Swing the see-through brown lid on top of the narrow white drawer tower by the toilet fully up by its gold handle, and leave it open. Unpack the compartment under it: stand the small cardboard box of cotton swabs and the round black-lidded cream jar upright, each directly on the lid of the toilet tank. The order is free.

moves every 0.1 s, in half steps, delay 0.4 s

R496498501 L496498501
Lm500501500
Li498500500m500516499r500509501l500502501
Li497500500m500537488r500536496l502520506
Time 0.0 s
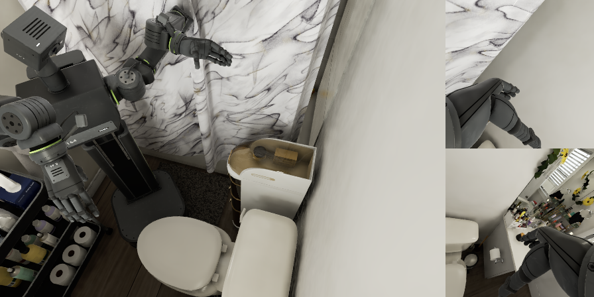C556 R416633313500600500547500412081t513490603i518589604m503590605r489590602l476588586e331597349 L486616403547512412414486452080t513510603i518411604m503410605r489410602l476412586e446641497

Li496500500m501548468r502554473l505545497
Li497500500m502537463r502545456l506552474
Li498500500m502517472r502522459l504535460
hold
Lm500501494l500501487
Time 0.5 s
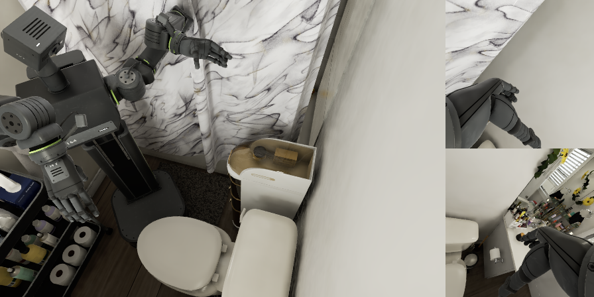C556 R416633313500600500547500412081t513490603i518589604m503590605r489590602l476588586e331597349 L486616403547512412414486452074t513510603i516411604m503437600r489432602l477423590e446641496

Lm500500496r500499497l501500498
L486498489504502503500r500500499l501500498e492478497
L470496471513506506500r500500499l501500498e479442492
L448494447522512512500e455394480
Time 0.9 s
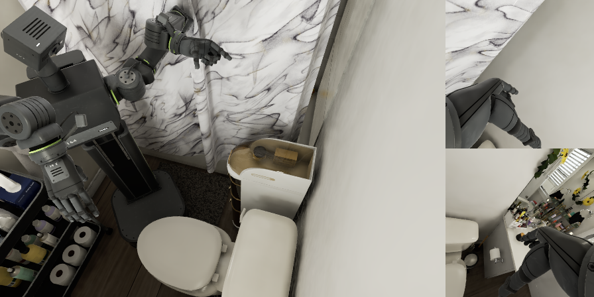C556 R416633313500600500547500412081t513490603i518589604m503590605r489590602l476588586e331597349 L486616403547512412414486452060t513511603i513411604m505463566r491467557l482468553e446641496

L428492423532516516500l500500499e437360463
L413490404539520521500e439350441
L404490395543522521500
L405492391543524523500l500499500e480384405
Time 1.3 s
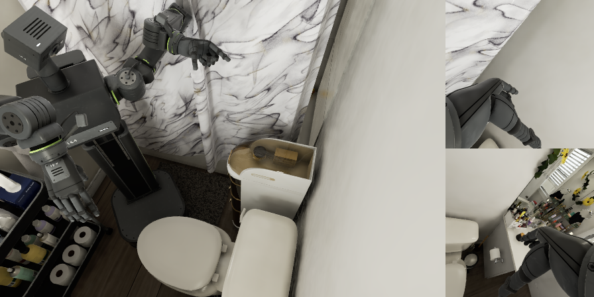C556 R417633313500600500547500412081t513490603i518589604m503590605r489590602l476588586e331597349 L484616401546515412413486452061t513511603i513411604m505463563r491467556l483468551e445638496

L407496391543526521500e493402397
L418504395543530520500e499418398
L430512401542534515500e502434403
L446520410541536509500e511452413
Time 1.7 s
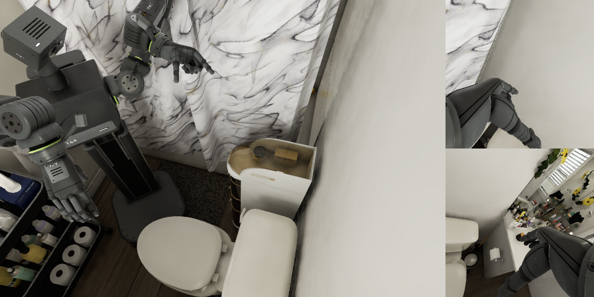C556 R416633313500600500547500412081t513490603i518589604m503590605r489590602l476588586e331596349 L471615387536537414411486457061t513511603i513411604m505463563r491467556l482468551e436616489

L463528419538540502500
L479538430535542496500l500500499
L496544439532544493500e556504443
L509550449528544489500e569518453
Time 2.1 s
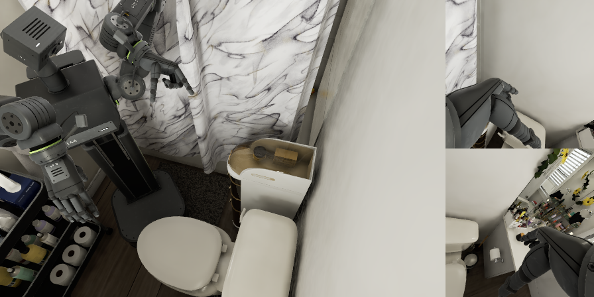C556 R417633313500600500547500412081t513490603i518589604m503590605r489590602l476588586e331597349 L459617371519559421407486467061t513511603i513411604m505463563r491467556l482467551e435602473

L520552457527546486500e571528461
L526556464523546484500
L532556469521546481500
L535558473520546479500
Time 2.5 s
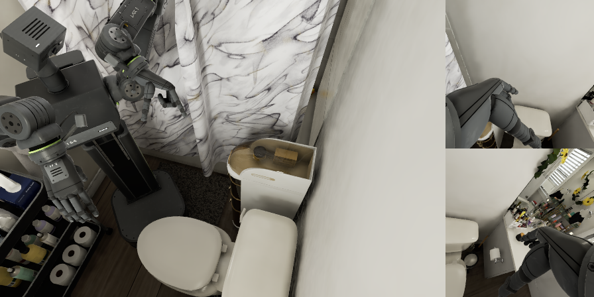C556 R416633313500600500547500412081t513490603i518589604m503590605r489590602l476588586e331597349 L456623360504573432401492485061t513511603i513411604m505463563r491467556l482467550e439598462

L538558478518546479500
L540558480518546479500
L540558480516546478500
L542560481516546478500
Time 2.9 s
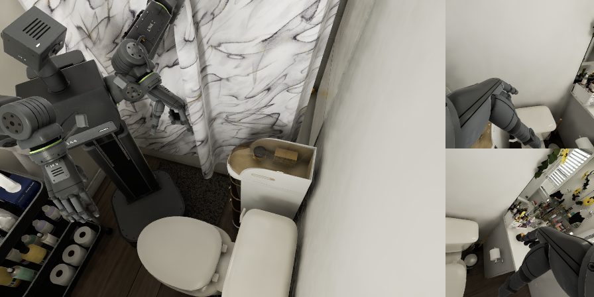C556 R417633313500600500547500412081t513490603i518589604m503590605r489590602l476588586e331596349 L460632354495582442400501509061t513511603i513411604m505463563r491467556l482467550e449602457

L542560481516546478500
L541560483516546478500
L541558483516546476500
L545556483514546476500
